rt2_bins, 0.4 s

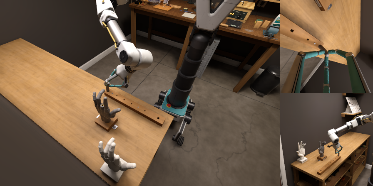R 456 -403 102, 9 -65 -75, 4 -75 66, 13, tips 0 -13 200, 11 7 200, -11 7 200. Base. Camera 871 -26 653, -60 -25 -76, -43 90 3

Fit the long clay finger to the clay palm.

0 128 128 136 128 128 128 255 128 137 124 115 121 122 139 122 123 128 128 128
